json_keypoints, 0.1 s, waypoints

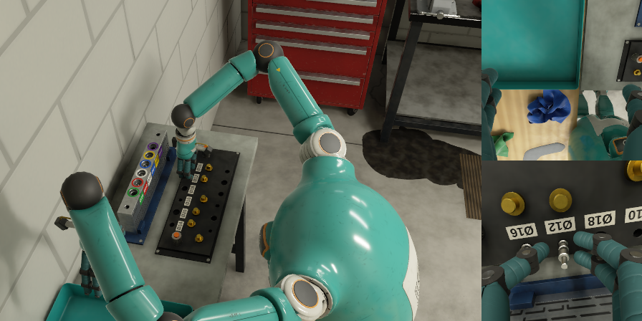R 478 -270 35, -1 2 -100, 5 100 2, 25, tips 0 -22 146, 12 20 146, -12 20 147. L 469 257 335, 0 0 -100, 0 -100 0, 126, tips 0 75 145, 12 -74 147, -12 -74 147. Base. Camera 42 757 1305, 17 -65 -74, -97 -24 -1
{"right": {"points": [478.9, -272.3, 154.7, 477.1, -292.9, 34.3, 479.2, -247.7, 35.1], "thumb": [0.0, -22.1, 145.9], "index": [11.5, 20.3, 146.3], "middle": [-11.5, 20.3, 146.7]}, "left": {"points": [468.7, 256.8, 455.0, 468.8, 183.6, 335.1, 468.8, 329.7, 334.9], "thumb": [0.0, 75.1, 145.4], "index": [11.5, -74.1, 146.5], "middle": [-11.5, -74.1, 146.5]}, "base": [0.0, 0.0, 0.000]}

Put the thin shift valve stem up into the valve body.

{"right": {"points": [480.2, -270.7, 155.7, 478.0, -292.2, 35.5, 479.6, -246.9, 35.9], "thumb": [0.0, -22.2, 145.9], "index": [11.5, 21.2, 146.4], "middle": [-11.5, 20.2, 146.8]}, "left": {"points": [468.7, 256.9, 454.7, 468.9, 183.8, 334.7, 468.8, 329.9, 334.7]}, "base": [-0.9, -0.1, 0.000]}
